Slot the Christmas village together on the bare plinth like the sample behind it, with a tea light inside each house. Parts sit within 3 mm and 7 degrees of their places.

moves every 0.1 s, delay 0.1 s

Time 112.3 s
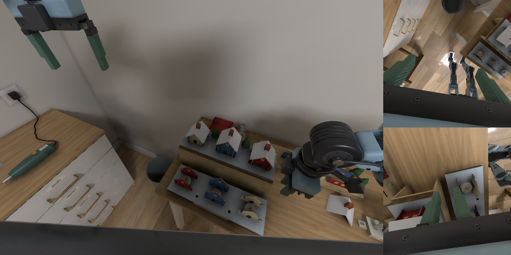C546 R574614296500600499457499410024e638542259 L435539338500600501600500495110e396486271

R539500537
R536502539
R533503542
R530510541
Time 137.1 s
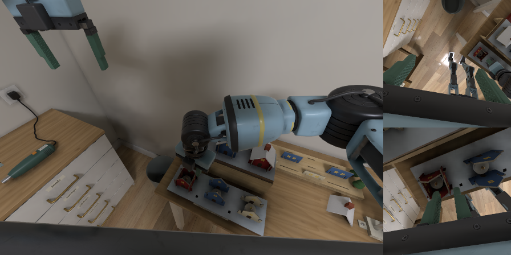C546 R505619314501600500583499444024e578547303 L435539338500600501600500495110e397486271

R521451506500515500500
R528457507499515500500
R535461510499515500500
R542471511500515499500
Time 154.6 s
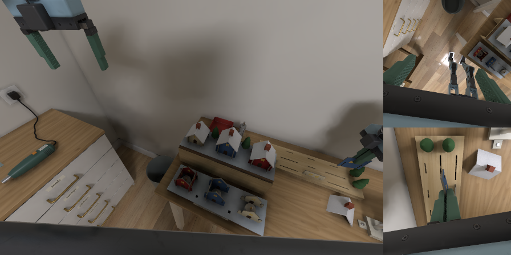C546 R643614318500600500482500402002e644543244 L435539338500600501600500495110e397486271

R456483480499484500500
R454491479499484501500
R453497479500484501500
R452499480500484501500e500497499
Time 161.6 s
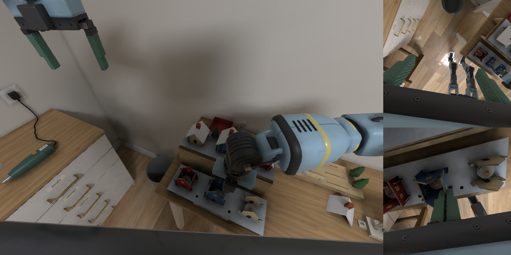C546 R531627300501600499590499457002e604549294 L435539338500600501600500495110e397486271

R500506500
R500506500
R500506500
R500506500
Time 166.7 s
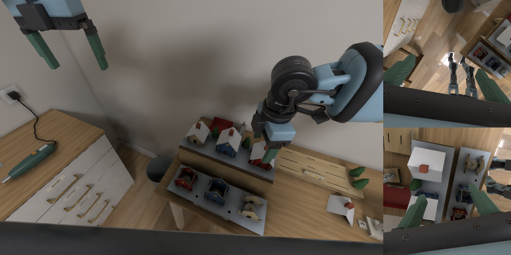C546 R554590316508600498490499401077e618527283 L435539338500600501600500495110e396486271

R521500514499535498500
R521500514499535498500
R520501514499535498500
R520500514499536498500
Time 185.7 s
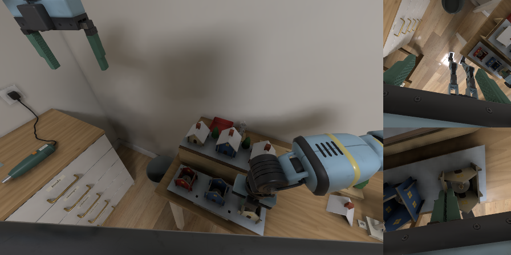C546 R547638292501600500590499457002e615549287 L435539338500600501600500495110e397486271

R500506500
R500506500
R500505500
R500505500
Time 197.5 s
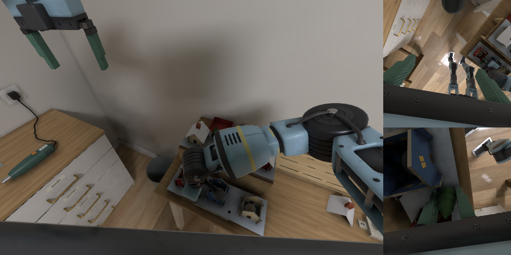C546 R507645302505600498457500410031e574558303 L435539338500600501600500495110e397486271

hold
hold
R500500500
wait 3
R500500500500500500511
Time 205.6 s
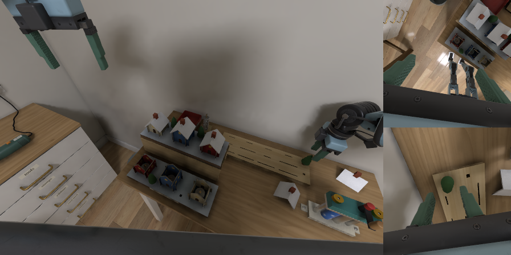C546 R625630335500600500457500410046e635545265 L435539338500600501600500495110e397486271

R499525501499500499500
R499525501
R500523500500500500500
R500520499
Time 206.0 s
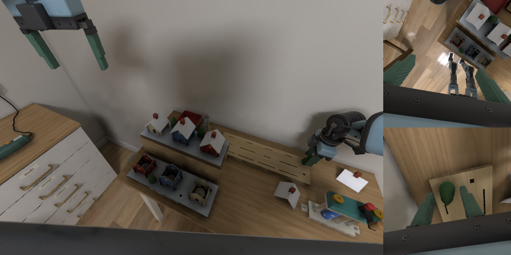C546 R625640335500600499457499410046e633549268 L435539338500600501600500495110e397486271

R500516500
R500509500
hold
hold
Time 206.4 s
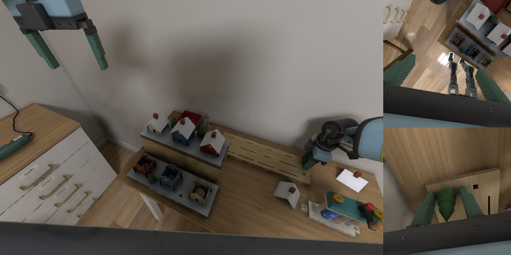C546 R625646335500600499457499410046e631553270 L435539338500600501600500495110e396486271

R500500500500500500480
hold
hold
hold
hold
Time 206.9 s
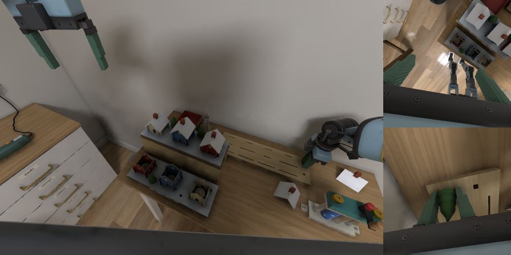C546 R625646335500600499457499410031e631553270 L435539338500600501600500495110e397486271

hold
R500491500500500500494
R499480500
R497466499e507481492
R493458495
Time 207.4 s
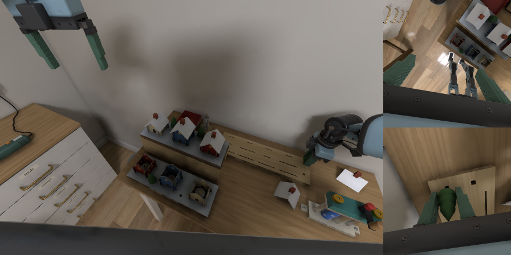C546 R624640335500600499457499410031e632551269 L435539338500600501600500495110e396486271

R483455491
R474459487
R466467483
R459476480
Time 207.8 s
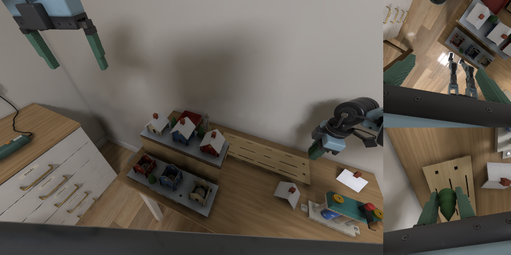C546 R616622331500600500457500410031e636542263 L435539338500600501600500495110e396486271

R455485478
R453491477500500501500e500493499
R453496477e498494503
R452499477e494496510
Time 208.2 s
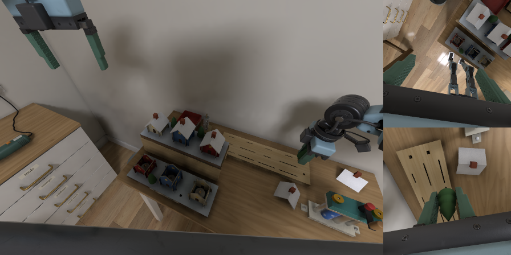C546 R596616321500600500457500410031e637539261 L435539338500600501600500495110e397486271

R451501479e491498515
R451500481e488498519
R450500482500500501500e484497523
R449502483e480498528
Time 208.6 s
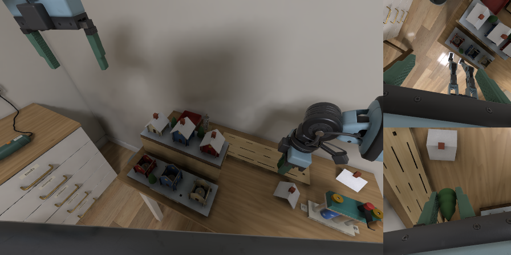C546 R575616313500600500457500410031e633537267 L435539338500600501600500495110e397486271

R448500486e475498531
R448500487e471498533
R448499490e466498533
R448500491e463500532
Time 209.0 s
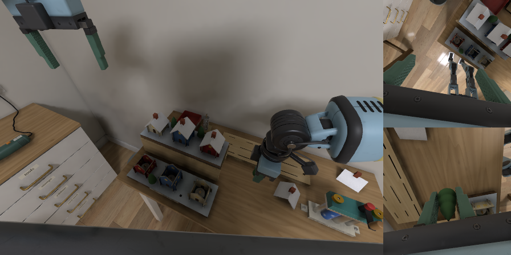C546 R552616306500600500457500410031e623536280 L435539338500600501600500495110e397486270

R447499493500500501500e459500531
R447501495e456502529
R447501497e454504526
R446501498500500501500e452504522
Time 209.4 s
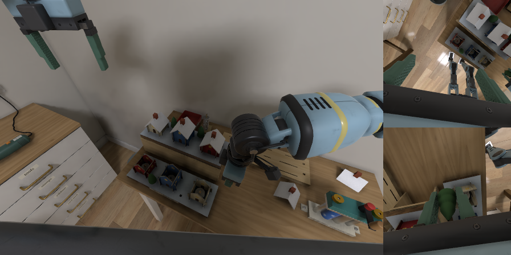C546 R530616304500600500457500410031e604536294 L435539338500600501600500495110e397486271

R448506497e451507519
R449510498e451510516
R451517499e452515512
R455524499e455519508
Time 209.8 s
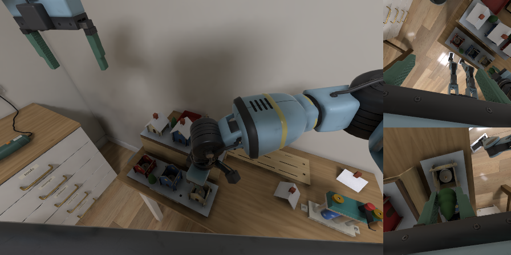C546 R507619303500600500457499410031e583539302 L435539338500600501600500495110e397486271

R465533499e463523504
R476539499
R487533500
R495524500
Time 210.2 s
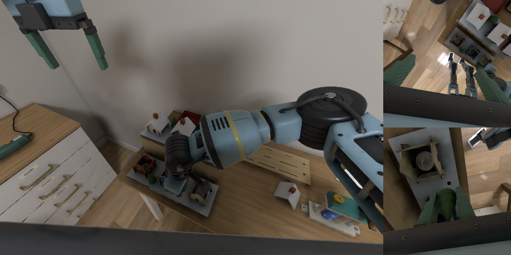C546 R493633302500600500457500410031e566549304 L435539338500600501600500495110e397486270

R499512501
R500504500
hold
hold
hold
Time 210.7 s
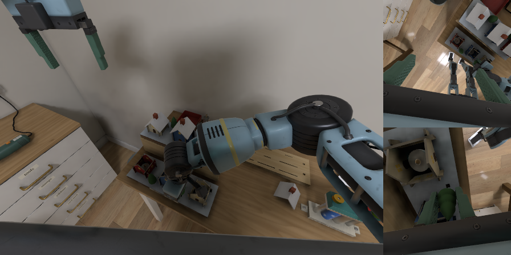C546 R492638303499600500457500410031e563553304 L435539338500600501600500495110e397486270

R500502500
R500505500
R500506499
R499505499
R499505499500499501500
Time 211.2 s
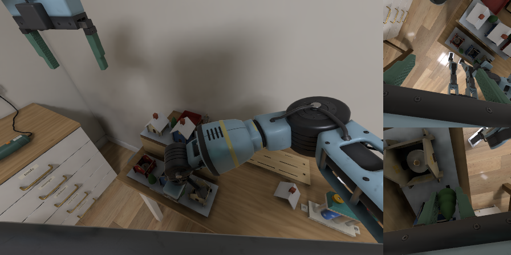C546 R492640302499600500457500410031e563554304 L435539338500600501600500495110e396486270

R500506500
R500506500500500500500
R500506500
R500506500
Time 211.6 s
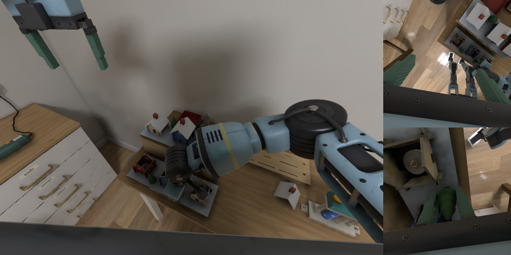C546 R492642302499600500457499410031e563556304 L435539338500600501600500495110e396486270

R500506500
R500506500
R500505500
R500504500
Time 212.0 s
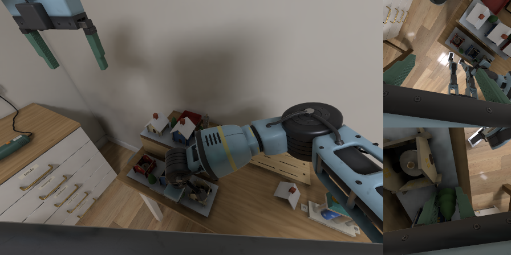C546 R492645302499600500457499410031e562558303 L435539338500600501600500495110e396486270

hold
R500502500
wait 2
R500501500
R500500500500500500511
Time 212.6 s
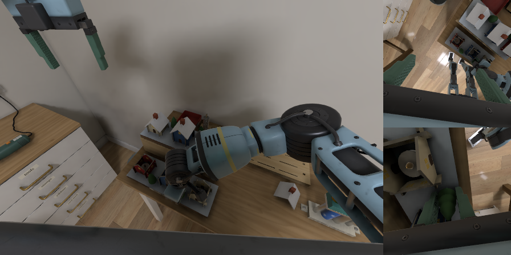C546 R492646302499600500457499410031e562558303 L435539338500600501600500495110e396486271

hold
R500499500
hold
R500498501
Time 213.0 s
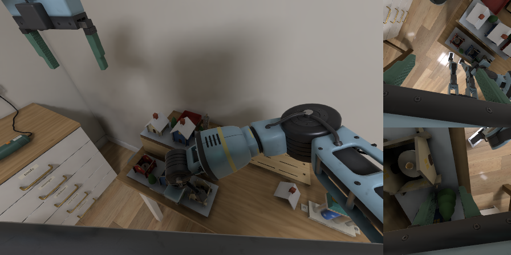C546 R492645302499600500457499410042e562558303 L435539338500600501600500495110e396486270

R500491501
R501480500
R503467499500497500500
R506457498500495500494
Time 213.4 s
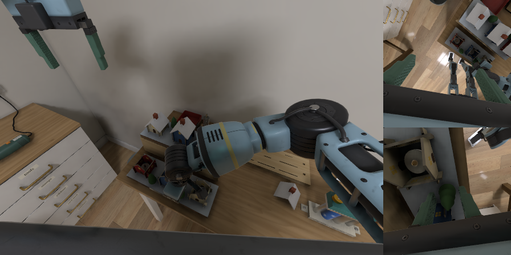C546 R493639302499600500458499409042e563556304 L435539338500600501600500495110e397486270

R514454497500493500500e517467501
R523456496500491499500
R534463494499491499500
R543472492499491500500
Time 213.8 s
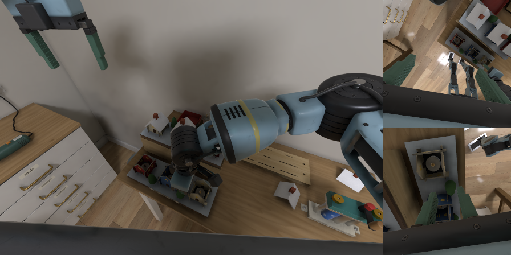C546 R500620301499600500469500405036e571542304 L435539338500600501600500495110e397486271

R549483492500491500500
R551490492500491499500
R552496492500491499500e549492481
R553499493500491499500e550494476
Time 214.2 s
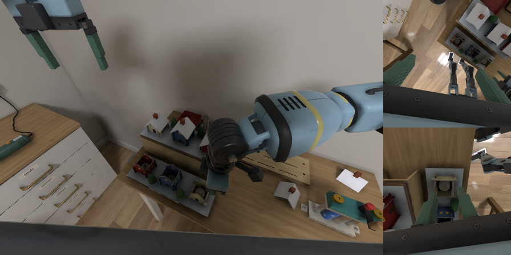C546 R521613297499600500482500402036e592536299 L435539338500600501600500495110e396486271

R554501495500490499500e551497471
R554500498500491499500e549498467
R553501501500491500500e547500463
R553500503500491499500e544501460
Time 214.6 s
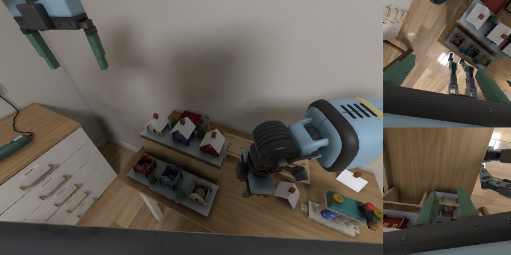C546 R545613295499600500496500400036e614534287 L435539338500600501600500495110e396486271

R553500505500491499500e539502458
R553500507500491499500e535503456
R553500508500491499500e531505456
R553499510500491499500e524505459
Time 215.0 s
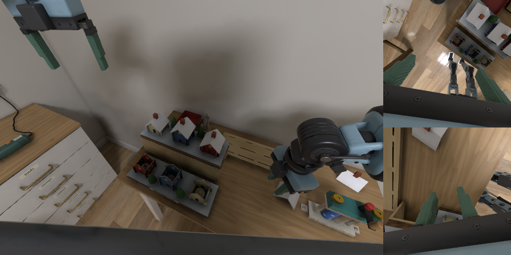C546 R567613298499600500510500400036e632536268 L435539338500600501600500495110e396486271

R553501511499491499500e520506463
R553499512500490499500e515505466
R552501511500490499500
R552499512501491499500
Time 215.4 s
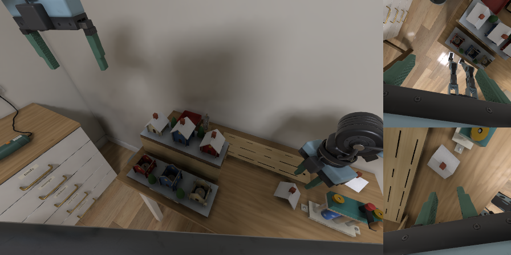C546 R591613302499600499523499403036e642538251 L435539338500600501600500495110e396486271

R553501511500491499500
R553500512500491499500
R553500512500490499500
R552500511500490499500
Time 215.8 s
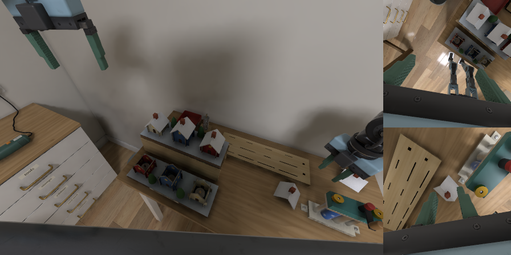C546 R613613307500600499536500407036e645541240 L435539338500600501600500495110e396486271

R552500512500491499500
R551500512500491500500
R552501512500490500500e499497504
R552503511501490499500e498495509
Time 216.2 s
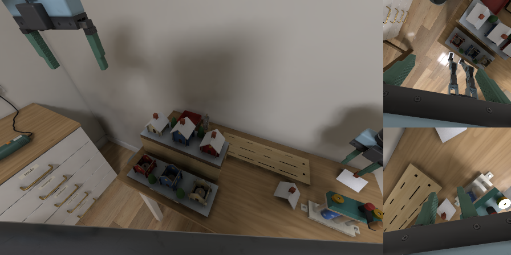C546 R636613312499600499549500413036e646542238 L435539338500600501600500495110e396486271

R551507512501491499500e497498513
R549513511500491499500
R544522510500491499500
R536526509500492499500
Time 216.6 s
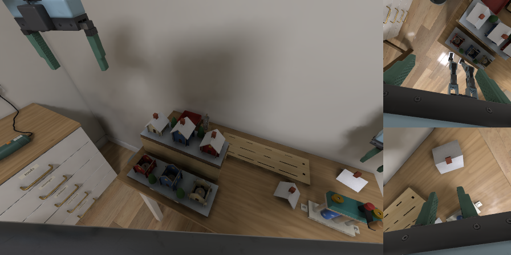C546 R658617317499600499561500420036e644541244 L435539338500600501600500495110e397486271

R523527505500494499500
R509522502
R502513501501498500500
hold
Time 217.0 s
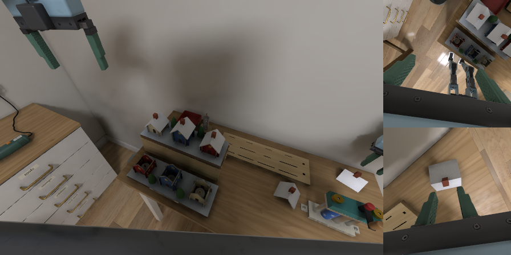C546 R666628318500600499566500425036e642545251 L435539338500600501600500495110e396486271

hold
hold
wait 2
R500508501
R500516502499500500500
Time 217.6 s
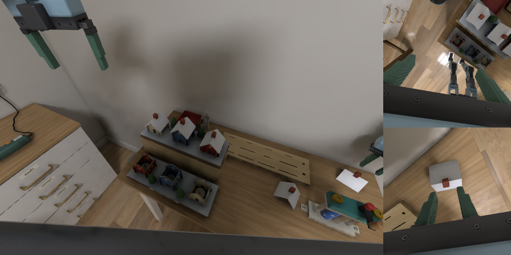C546 R666628319500600500567500426036e642545252 L435539338500600501600500495110e397486271

R499521502
R500522502
R500521501
R500517500
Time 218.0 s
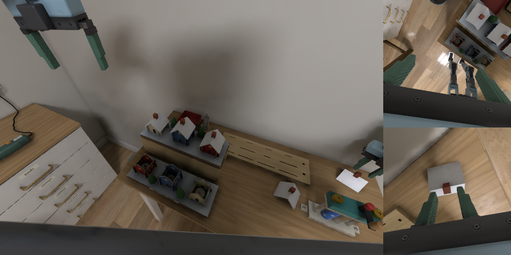C546 R666636320500600499567499426036e640549256 L435539338500600501600500495110e397486271

R499510500
hold
R500500500500501500500
R501500499500501500473
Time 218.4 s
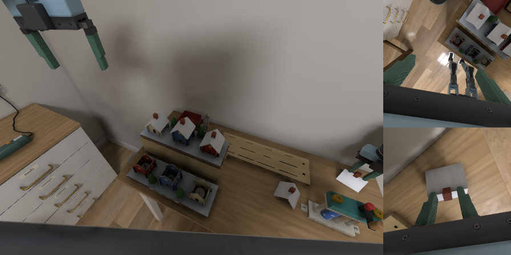C546 R666641320500600499567499426036e639551257 L435539338500600501600500495110e397486271

hold
hold
hold
hold
